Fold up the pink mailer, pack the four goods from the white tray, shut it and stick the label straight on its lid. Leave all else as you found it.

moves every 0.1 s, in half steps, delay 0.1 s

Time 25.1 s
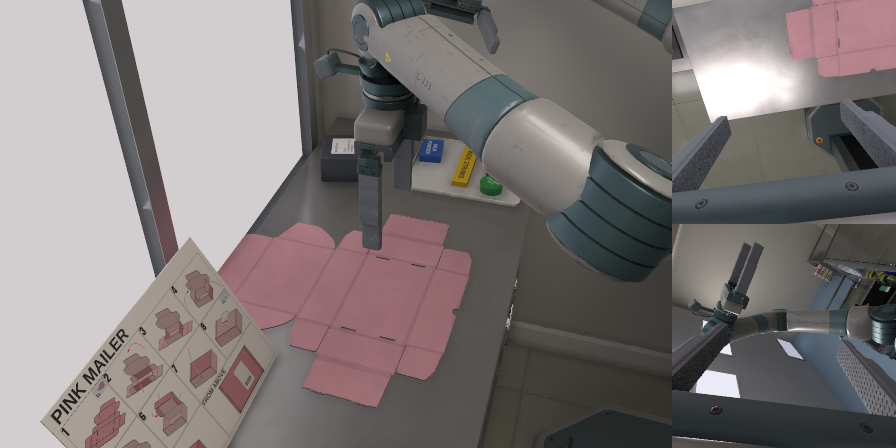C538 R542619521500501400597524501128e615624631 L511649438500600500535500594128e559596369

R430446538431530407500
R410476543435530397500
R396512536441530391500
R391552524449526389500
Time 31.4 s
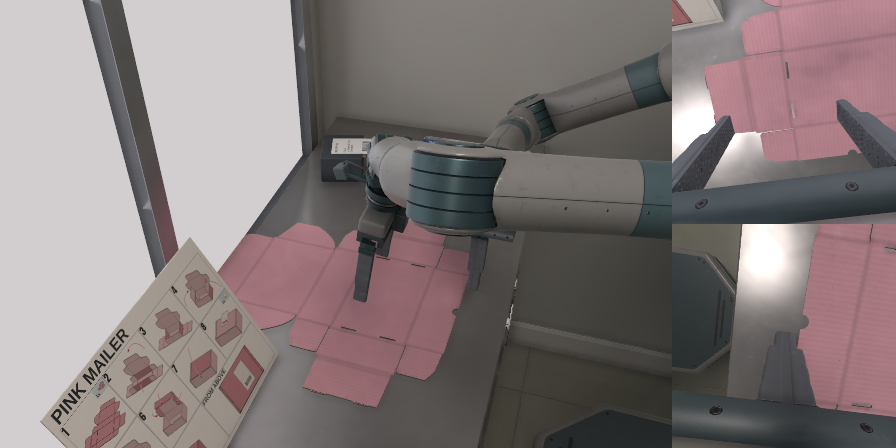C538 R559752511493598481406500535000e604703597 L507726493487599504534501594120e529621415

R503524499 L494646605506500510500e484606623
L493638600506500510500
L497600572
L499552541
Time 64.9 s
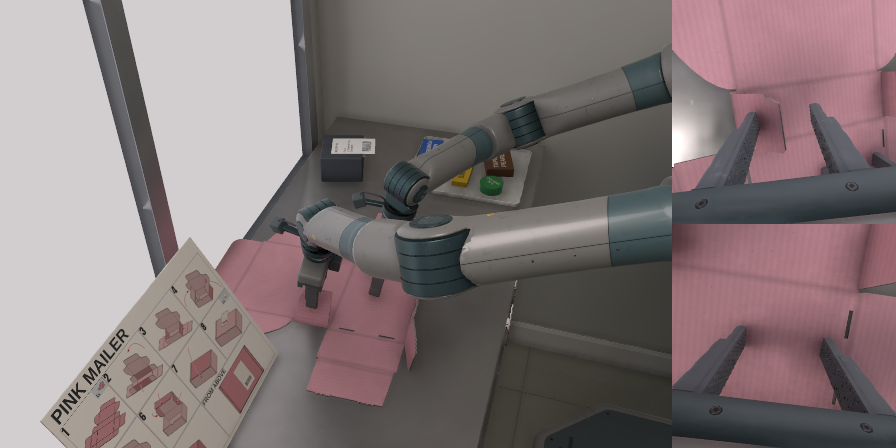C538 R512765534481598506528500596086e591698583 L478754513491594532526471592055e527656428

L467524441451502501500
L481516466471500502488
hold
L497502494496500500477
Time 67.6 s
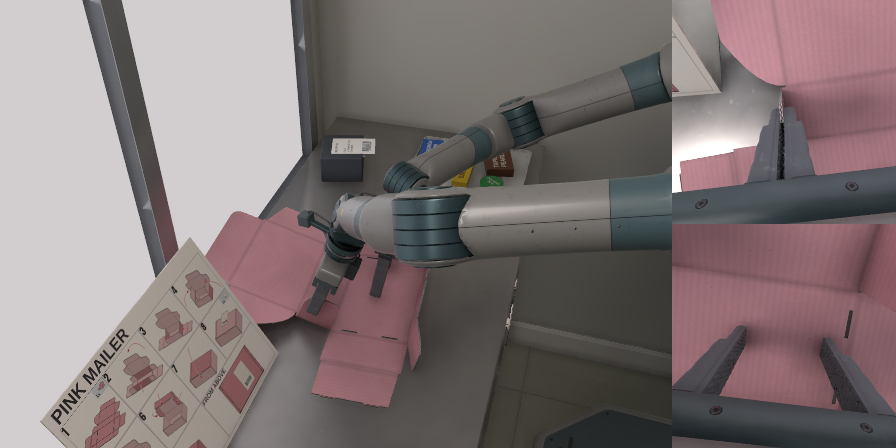C538 R513765534481598505526500597086e591697583 L479753499461591510526501597003e526645424

L561506491508504526500
L561516491508506526500
L558524492505506519500
L554532494503506511500
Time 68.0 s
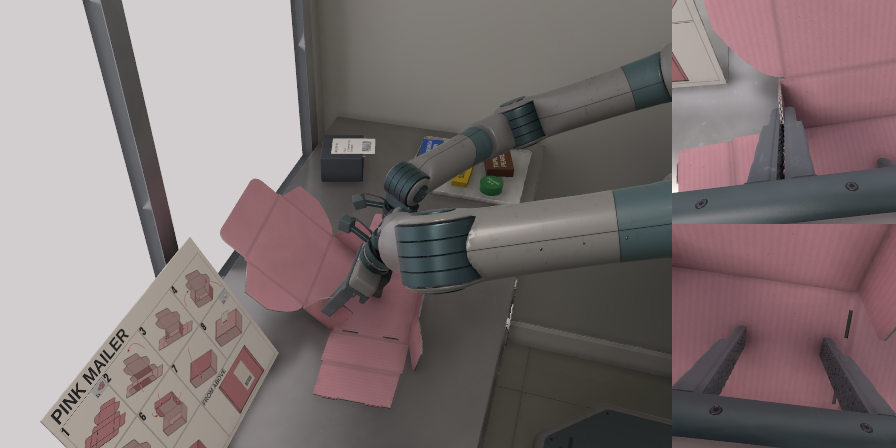C538 R513765533481598505525500597086e591697583 L486752498445582514525500597003e527649418

L550540494501504503500e504534498
L544548496e502528504
L533558499
L522566501
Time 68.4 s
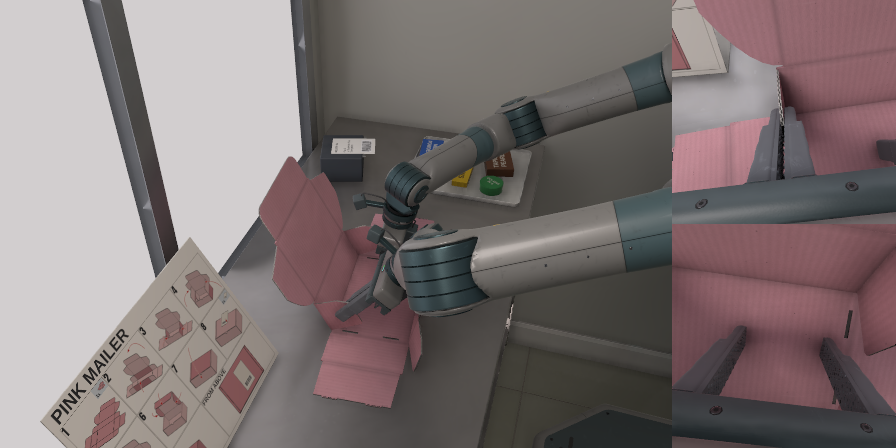C538 R513765533480598505525500597086e591697583 L492754496437576517525500597003e528655416

L512570503
L501570505
L496566507
L491564508
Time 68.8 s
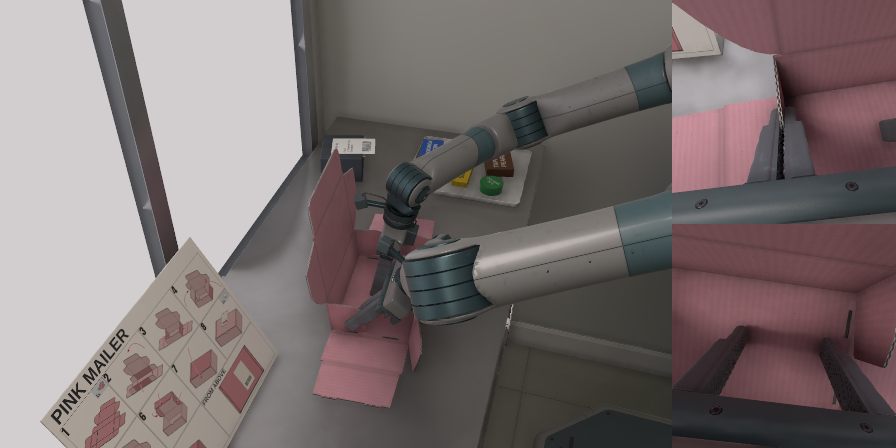C538 R513765534479598505526500597086e592698583 L496760495438576516526500597003e528660416

L491550508497504489500e501514514
R503534506499502497493 L492544507497504489500e499506513
R506496506 L492538507496504486500e498500511
R510450506 L492536507495504481500e500502504
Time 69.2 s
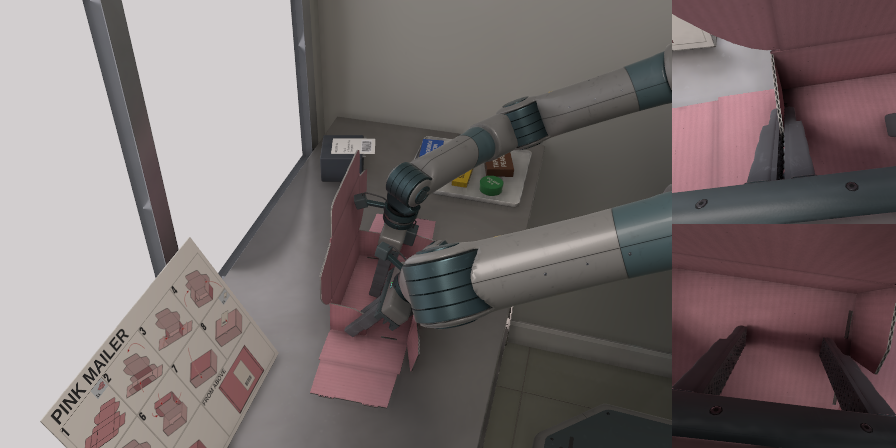C538 R512765534479598506527500596085e591698583 L496764495439578516526500596003e528661417

R511404504498502499493 L492536507493502475500e500502504
R510368506500500500500 L494536503493502475500e500506507
R515376522500500500493 Le501512505
R521400544
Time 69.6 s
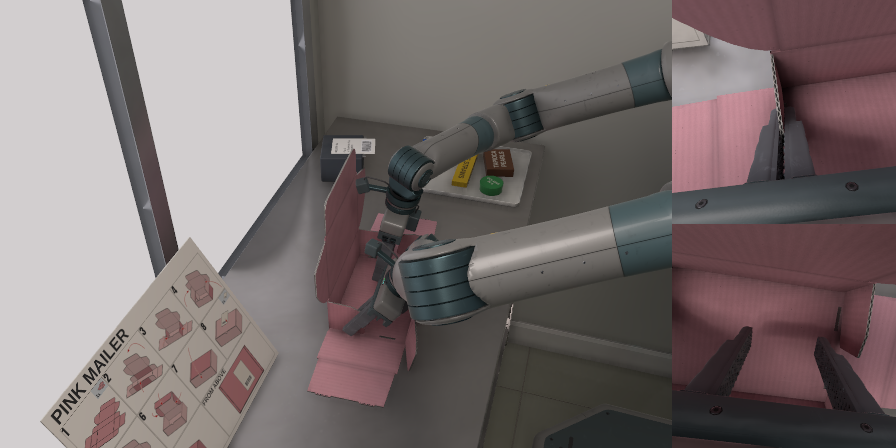C538 R515751535480598506528500596066e590691588 L495764496447583515527500596003e528659417

R526438578497500501493
R533468610496500500500
R538490629494500499493
R541498637494500499500e579492604
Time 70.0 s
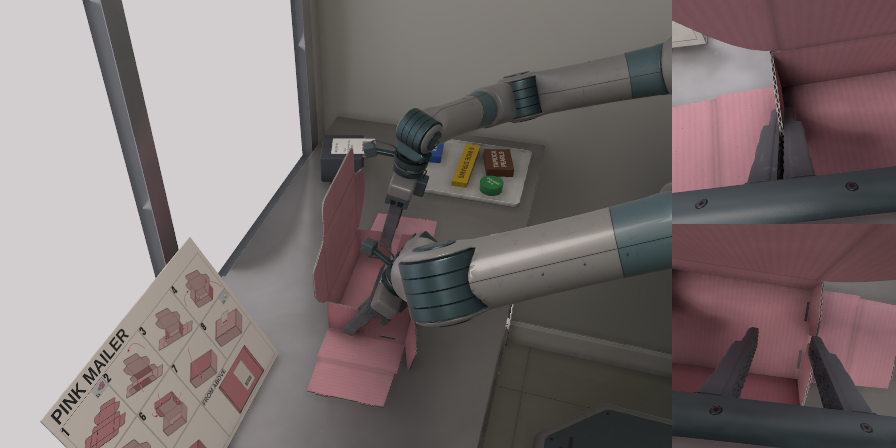C538 R518740544479598505527501596059e594688598 L495764496448584515528500596002e528660417

R541502637495500501493e582488601
R540502634495500501500
R540510630496500500493
R537520623
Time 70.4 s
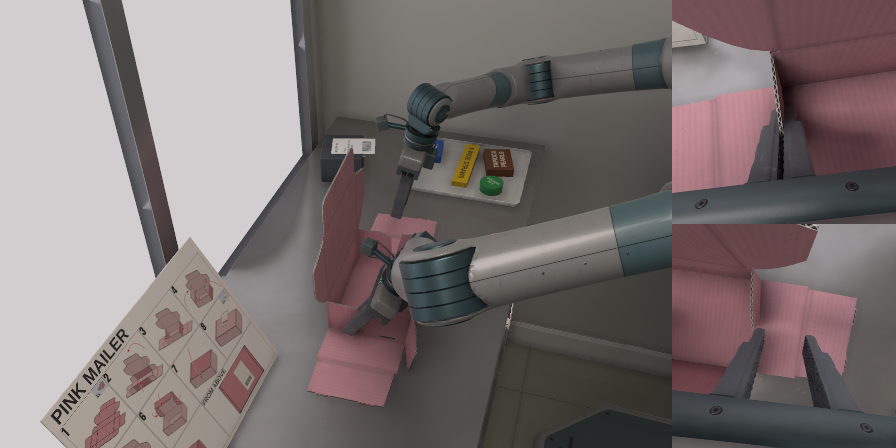C538 R525740567479598501527505596045e607687614 L495764496448584515528500596002e528660416

R531544613500500500493
R527568601503500499500
R524596586505500499493
R520606574508500498500
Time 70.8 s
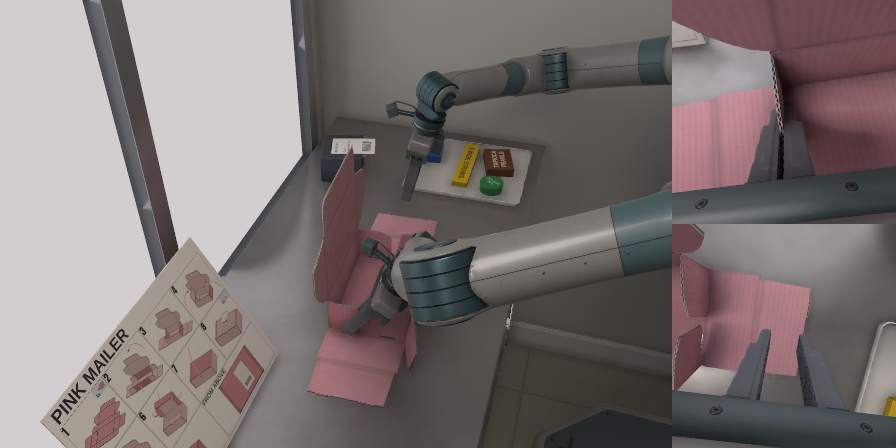C538 R532747588479598501527505596024e622688625 L495764496448584515528500596002e528660416

R514584547508500498493
R506548526
R500518507503500499493
hold
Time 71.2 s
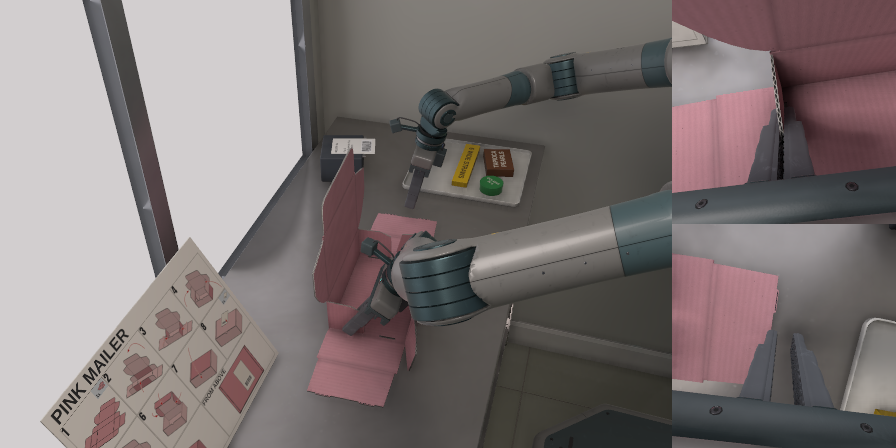C538 R534759595480598504527502596017e625692625 L495764496448584515528500596002e528660416

R498502499500500500496
hold
R498500499500500500497
R497512498
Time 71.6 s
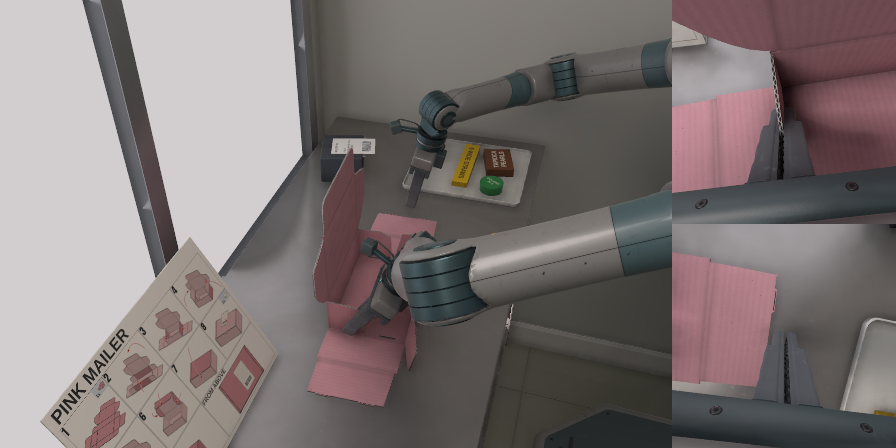C538 R534759595480598504527502596002e625692625 L495764496448584515528500596002e528660416

R496534495
R494546494
R496542495e496512491
R494526494
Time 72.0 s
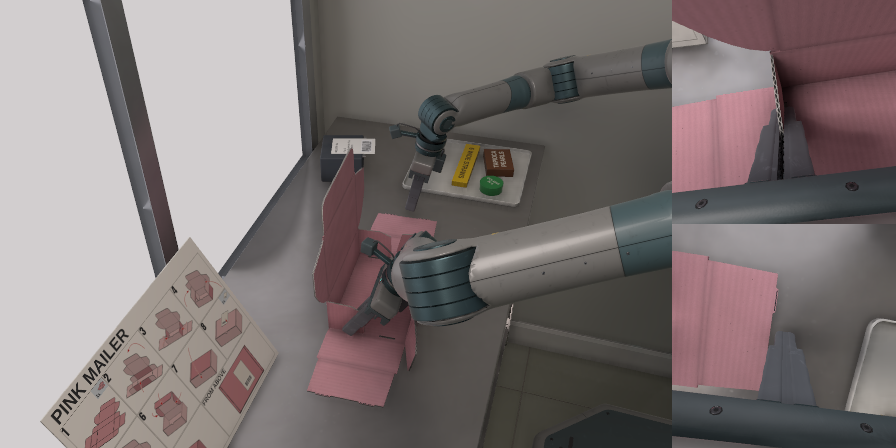C538 R534764595480598504527501596000e625694624 L495764496448584515528500596002e528660416

R494512487
R492504482
R491504479500500500500
R492502482
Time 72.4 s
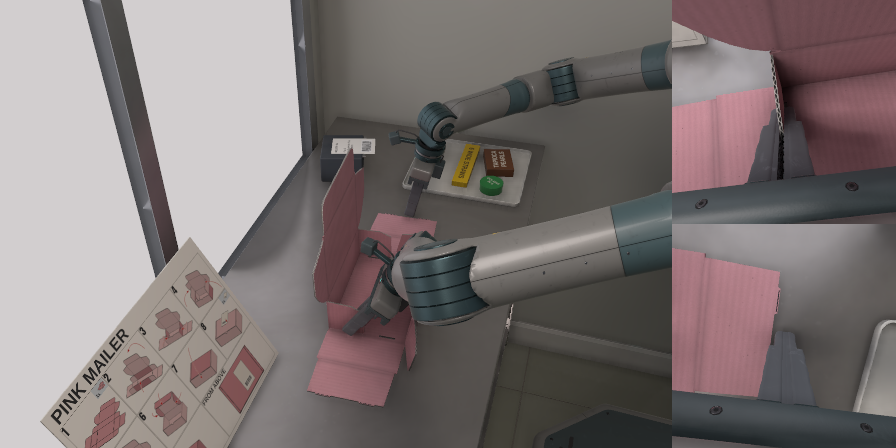C538 R533766594480598505527501596000e624694623 L495764496448584515528500596002e528660416

R494500487
hold
hold
R496496491492498502500
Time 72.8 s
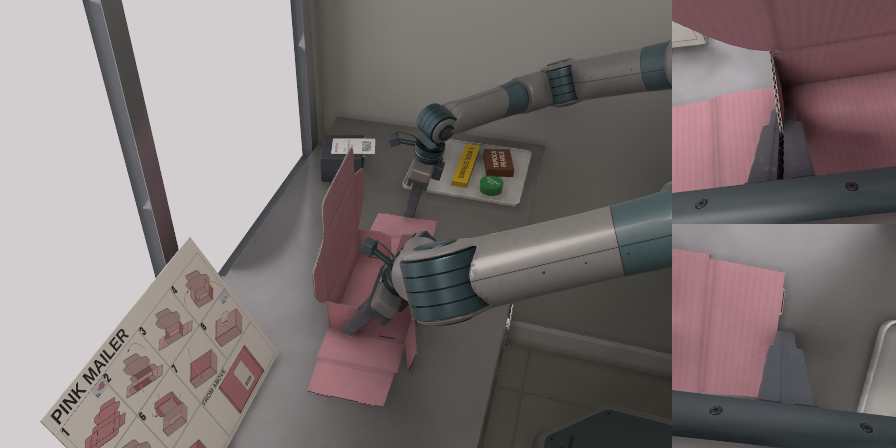C538 R533766593480598506528500596000e624694623 L495764496448584515528500596002e528660416

R494494490486498504500
R495488488478498506500
R495484485472500509500
R492478482466500510500
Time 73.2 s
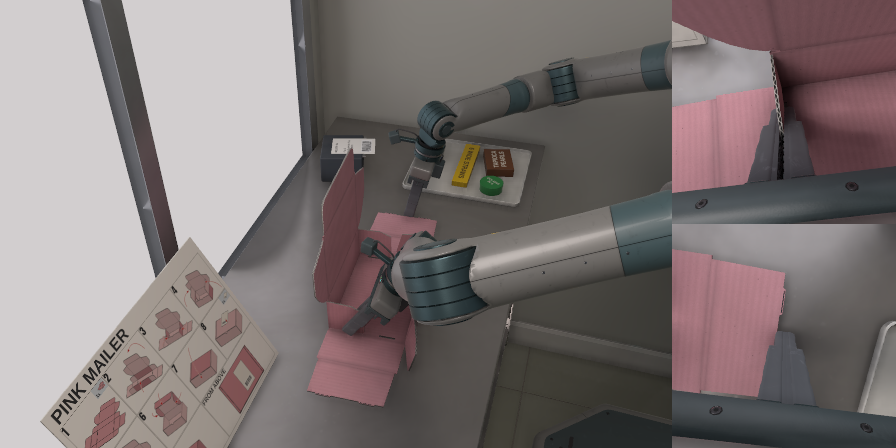C538 R533765593478598499527507596000e627694625 L495764496448584515528500596002e528660416

R492474477462500510500
R491468472459500511500
R488464465454500512500
R485470454453500514500
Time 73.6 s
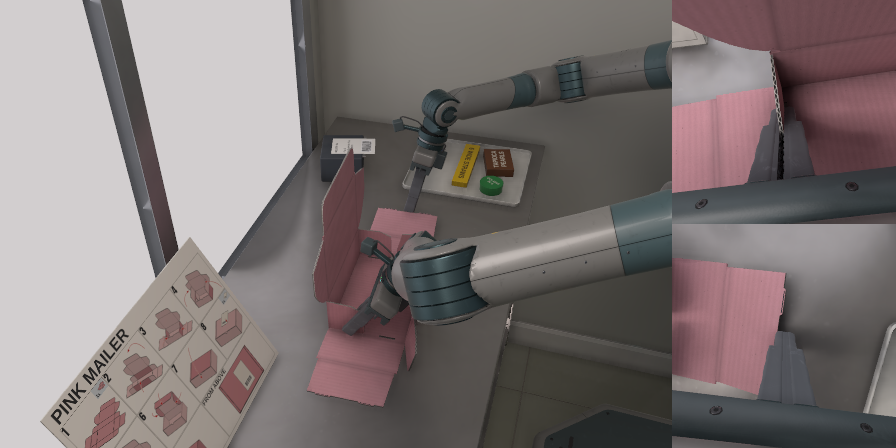C538 R533760592473594480526527593000e633694628 L495764496448584515528501596003e528660416

R481482445453498514500
R480504435455498513500
R481522438458500513500
R484524452464500509500
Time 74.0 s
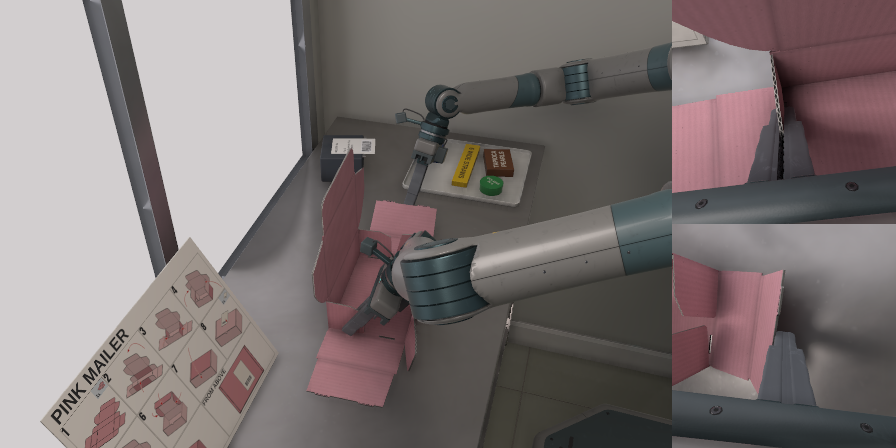C538 R531757585467586460523548584000e635697627 L495764496448584515528500596003e528660416

R488518465473502507500
R490496473484500504500
R492476477
R491456472
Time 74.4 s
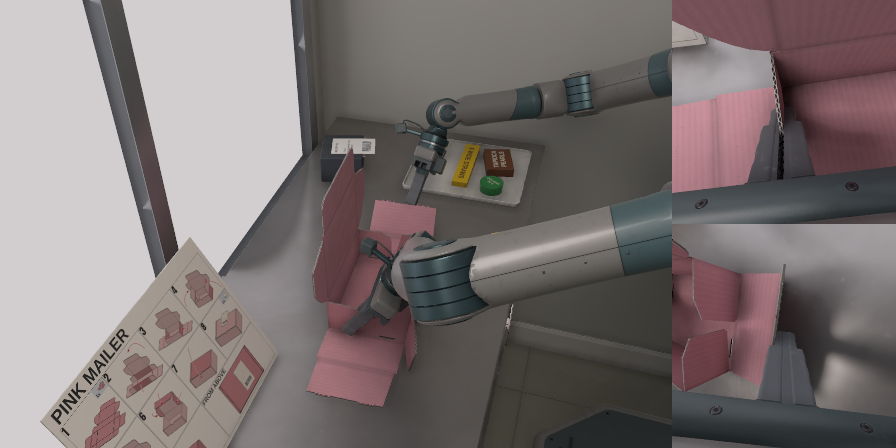C538 R529760579463576446521563575000e637703624 L495764496448584515528500596002e528660416

R488446465499500502510e489482507
R481444461498502503509
R471448455498504508523
R462456462500508512500
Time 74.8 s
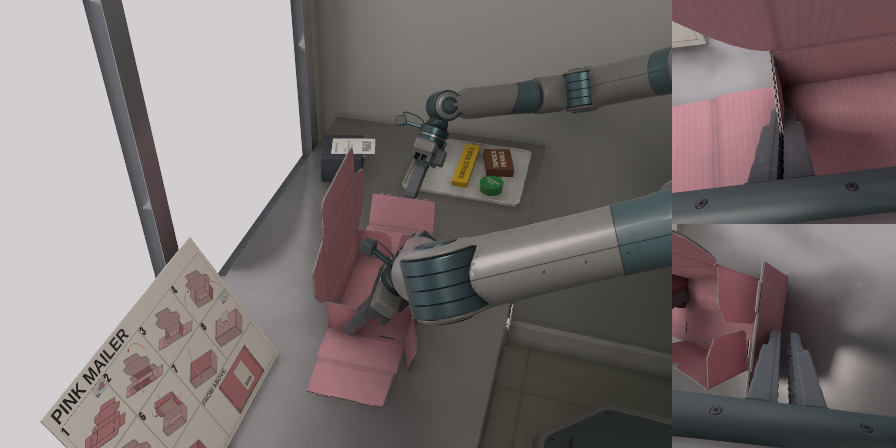C538 R528752576463576446521563574007e636700625 L495764496448584515528501596003e528660416

R454462459503512515540
R448466451505516519525
R444470442506518522515
R445478431508520523500
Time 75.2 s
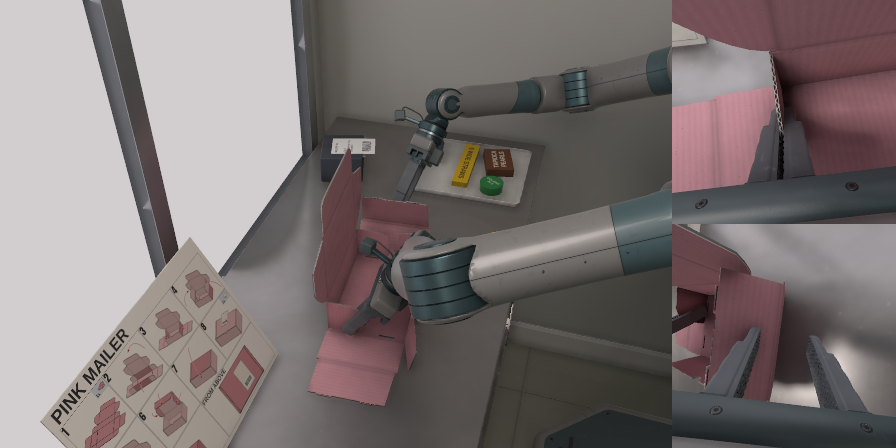C538 R522745570455573449521564574054e634701624 L495764496448584514527500596002e528660417

R449488424508520523500
R453500422508520523500
R456510428512520523500
R462522446520520521500
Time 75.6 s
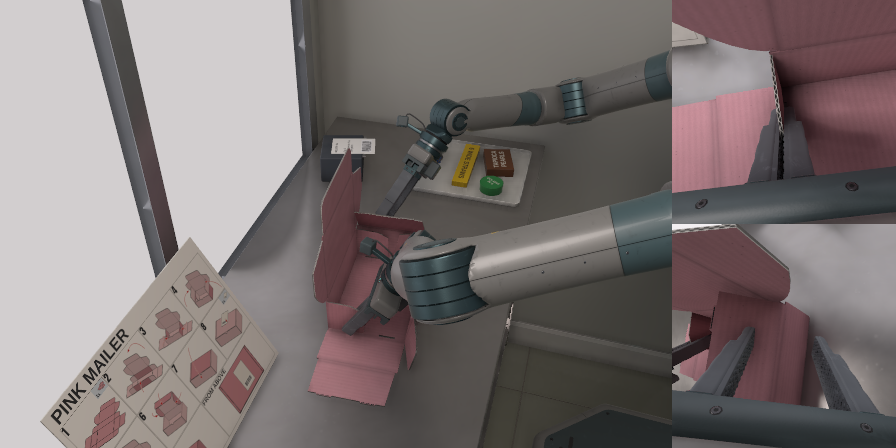C538 R514743558441568458521564574067e631706619 L495764496448584514527500596002e528660417

R466528467531520518496
R475534488541518517500
R480536507547518518489
R485536517550516517500
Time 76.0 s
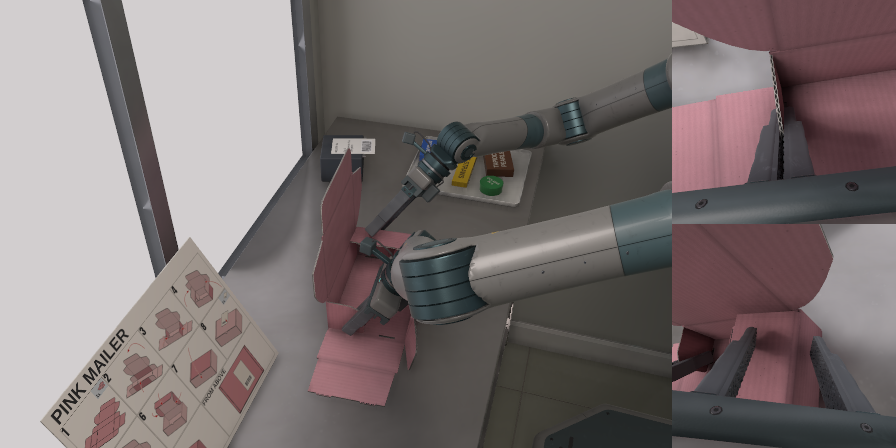C538 R508746551428566477522553582053e629716607 L495764496448584514527500596002e528660417

R490536522552516514488
R493540519556512512500e490530453
R493552517560510507490e483526451
R492568514563508499500
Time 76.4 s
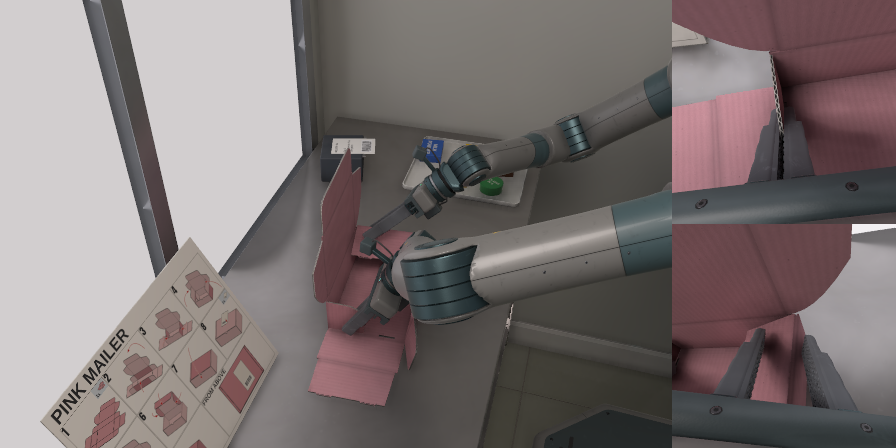C538 R507748552421561497524535591043e629720602 L495764496448584514527500596002e528660417

R493582512562506490490
R494588515547506483500
R493588519532504481488
R495588525
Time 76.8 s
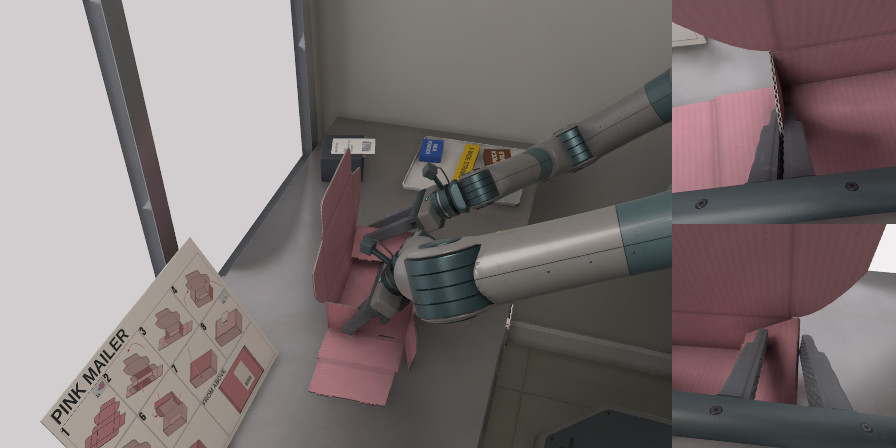C538 R507747552417553517525508596037e625723595 L495764496448584514527500596002e528660418

R489510503498500499500 L491510504499500497500
hold
hold
L492510502
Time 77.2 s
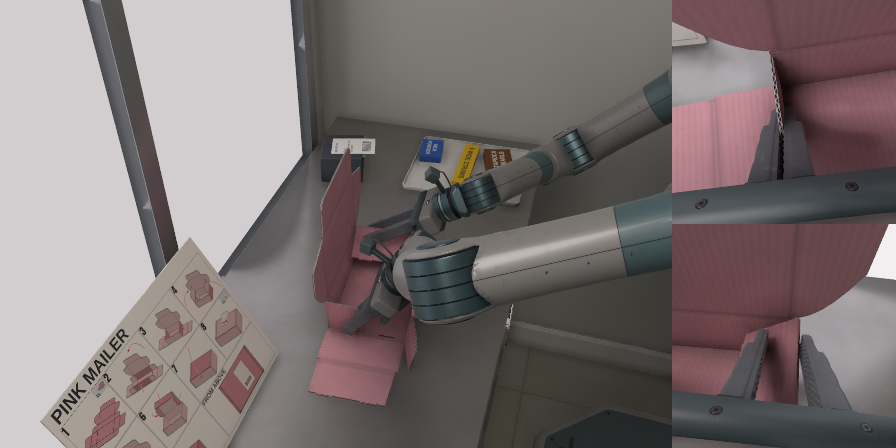C538 R507747552415551517525510596037e627724595 L495764496448584514526500596002e528660417

hold
hold
hold
L499510502500502500500
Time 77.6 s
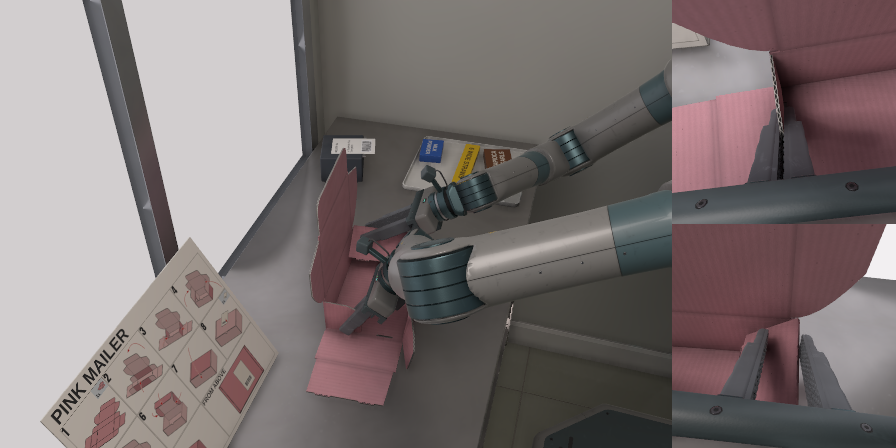C538 R505747552416552517525510596036e626724595 L494764496449585514526500597002e528659417

hold
hold
hold
hold
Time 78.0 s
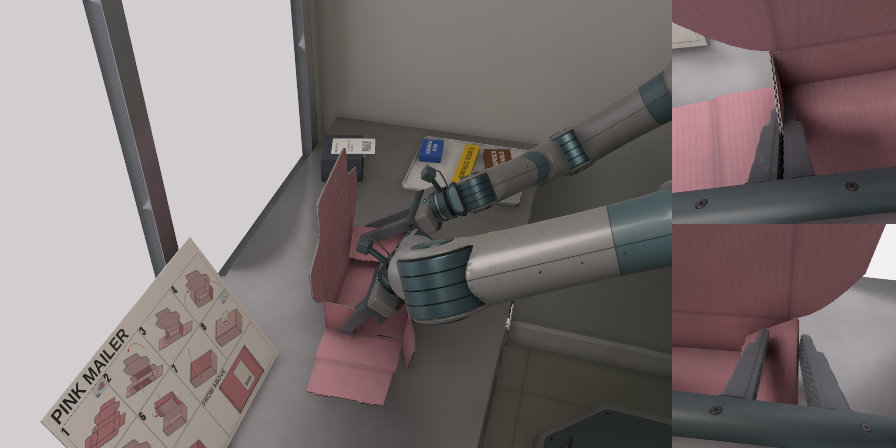C538 R505747552416552517526509596035e626724594 L494764496448585514526500597002e528659417

hold
hold
hold
hold
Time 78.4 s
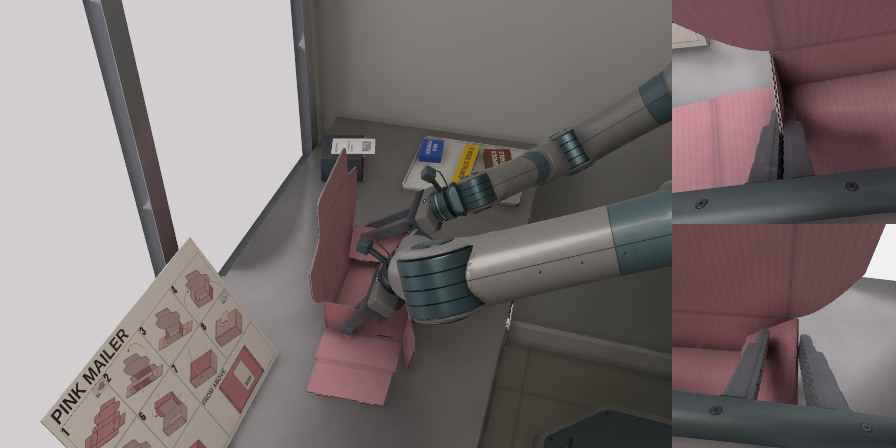C538 R505747552416552518526509596034e626724594 L494764496448585514526500597002e528659417

R502512497500498496490 L499502502500502500522
L499494502
L499486502
R503512499 L504472500
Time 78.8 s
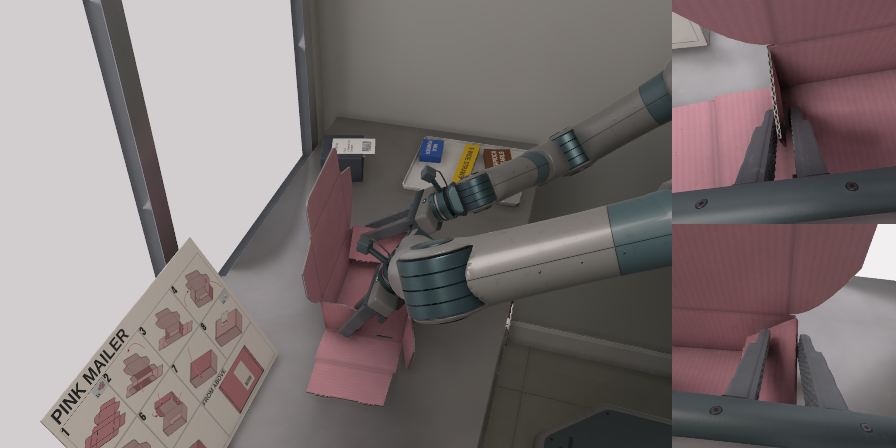C538 R505747552416552517526509596032e626724594 L494764496449585514526500596024e528659417

L525434493500498496500e496452486
L549400487496500491540e495420476
L562388485489514487540e496400479
L564402486479534485540
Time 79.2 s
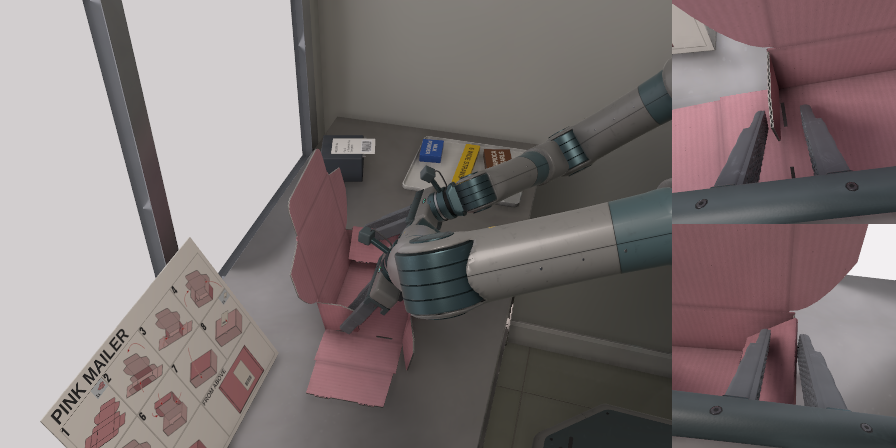C538 R505747552416552517525509596031e626723594 L496756496450586514526500597054e528653414

L554430490470552487540
L543456493465564489535
R503512502502500497504 L536476493462574490500e500454512
L533484496462582490500e501462514
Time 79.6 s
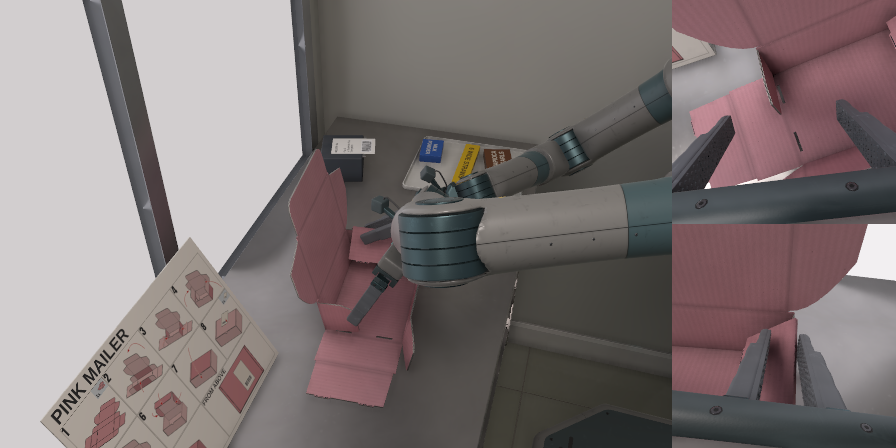C538 R505747552416552517525509596031e626723594 L505743494459590512548510587128e527638413

L528492495462586490500e500482507
L524498498465588489500e499490513
L521504500466590487500e498490520
L516510500469590486500e498488524
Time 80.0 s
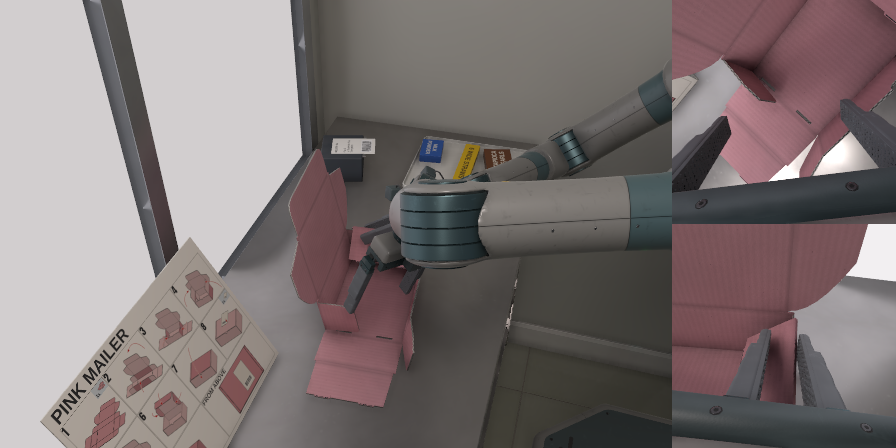C538 R505747552416552518525508596030e626724594 L510741493470595509583522552128e528633414

L514514499470592487500e497506521
L513514498473586487500e496514519
L510510499480562491500
hold
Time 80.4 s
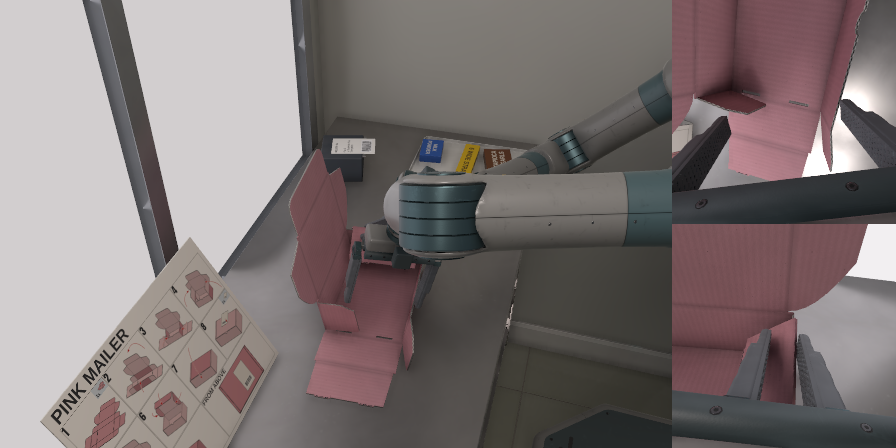C538 R505747552416552518525508596030e626724594 L512743493481598505598519501128e527633417

hold
L503500499500504500500
hold
hold
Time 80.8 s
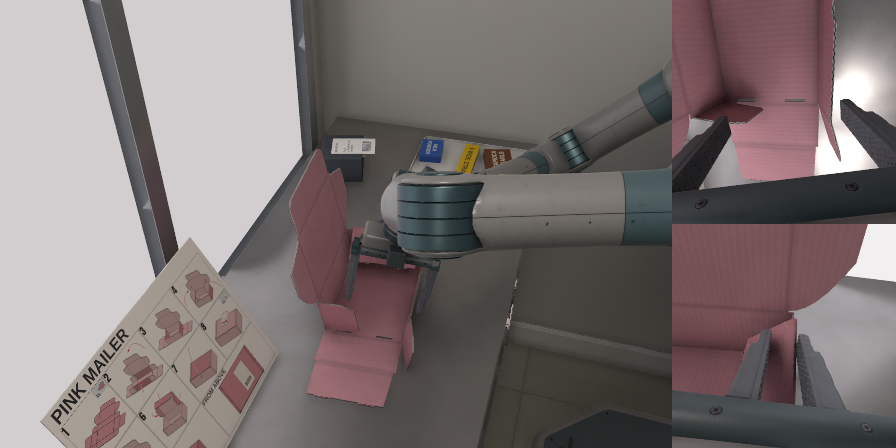C538 R505747552416552518526508596030e626723594 L513743493484599503598517486128e527633418

hold
L500498500
R500498500500500500500
hold
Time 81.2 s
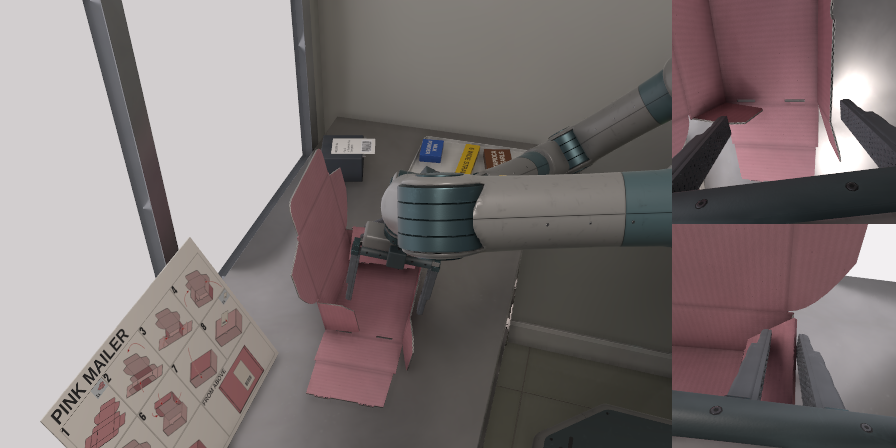C538 R505747552416552518526508596029e626723594 L513743493484599503597517485128e527633418

hold
hold
hold
R503498502500500500510 L503500499
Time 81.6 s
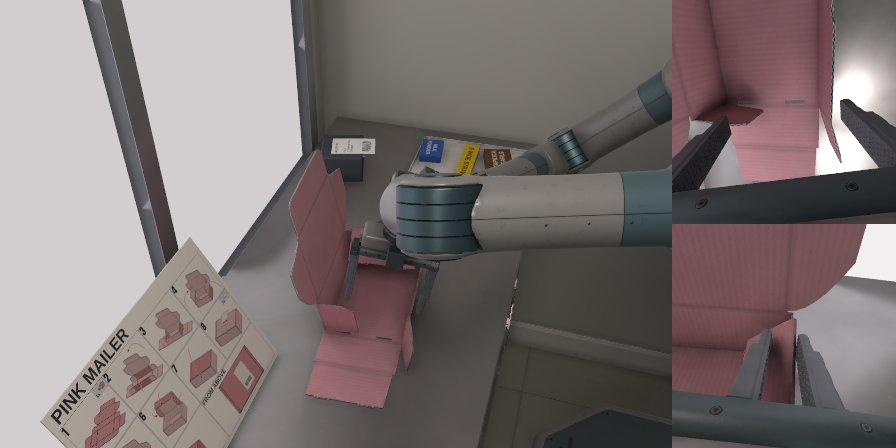C538 R505747552416552518525509596029e626723594 L513743493484599503597517485128e527633418

R503500502500500500503 L500512496499500502500
L498526492498498503500
R503502502 L492534493
R502502501499500497504 L489532498
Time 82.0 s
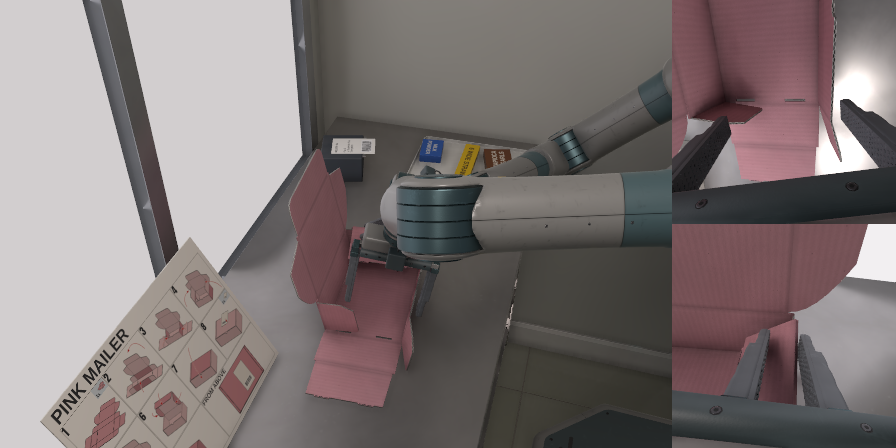C538 R505747552416551517525509596033e626723594 L512745492483598503597517485128e527634418

R494504503491498492500 L490524501
R484506504478494490507 L495516501
R483502502471494490500 L500512500
R491496499469496494500 L505510499500500500493
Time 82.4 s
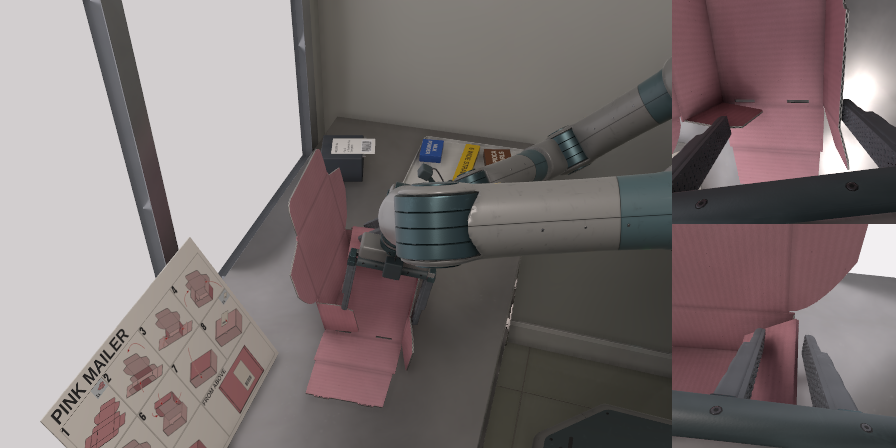C538 R504747552417554514525512596044e625722595 L511750492482598502597518486128e527637419

R498494496477498496500 L505512499
L504510498499500497500
hold
hold
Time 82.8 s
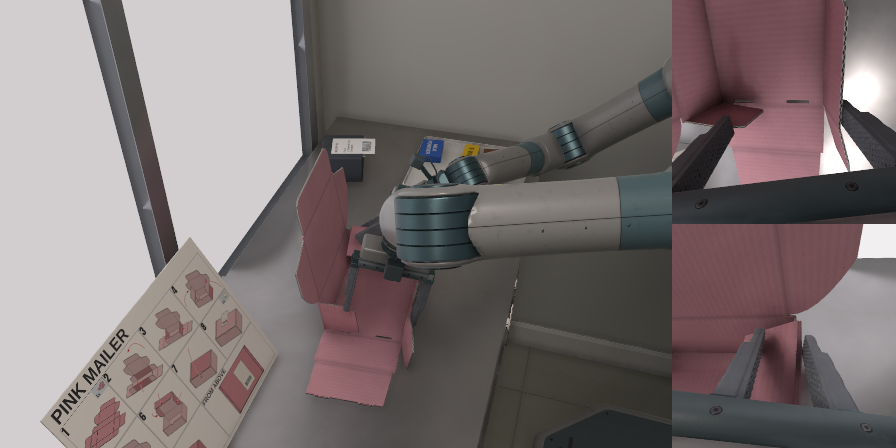C538 R503747552419558505523525594044e626721598 L511751492481598502597519486121e526638419

hold
L503508499500500496491
hold
hold
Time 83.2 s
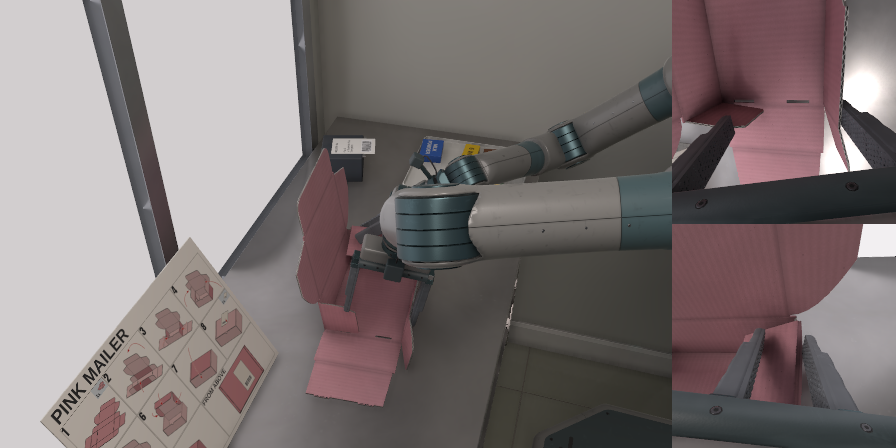C538 R503747552419558504523525594044e626721598 L511751492481598502597519486112e526638419

hold
L501504498499500497494
hold
hold
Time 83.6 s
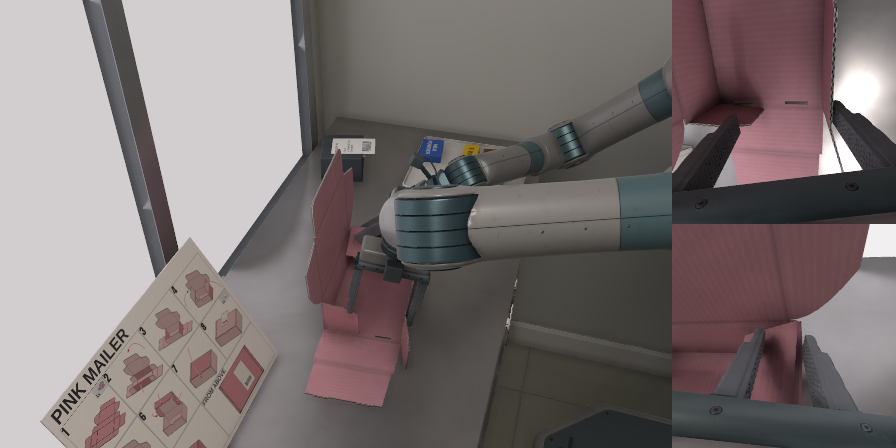C538 R502747552419558504523525594044e626721598 L511751492481598502597519486106e526639419

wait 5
R502500501
hold
hold
L503504499499500497494
hold
R502502504 L501506498
R500508507
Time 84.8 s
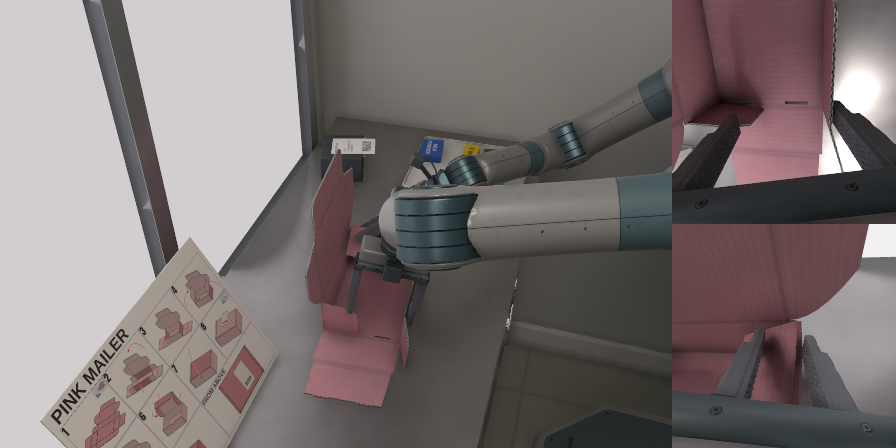C538 R502747552419558504523525594044e626721598 L511751492482598502597519486106e526639419

R501518510503500499500
R500528512507500500493 L501504498
R500536512514500496500e496500495
R499542509519500495492e488500488
